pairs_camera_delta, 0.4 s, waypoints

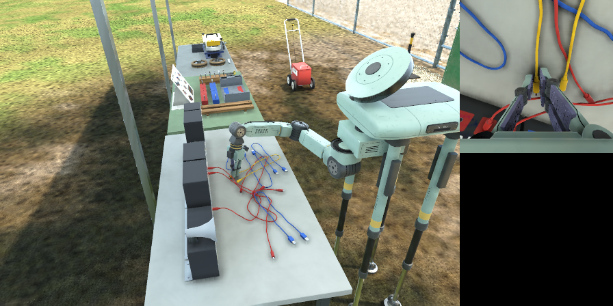R 23 106 1645, -6 90 43, 64 37 -67, 12. Base. Camera 1808, -7 -84 -53

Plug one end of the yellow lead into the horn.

position x=+20 y=-58 z=-40 grip=-12 | base forward=+0 left=+0 turn_left=+0.0
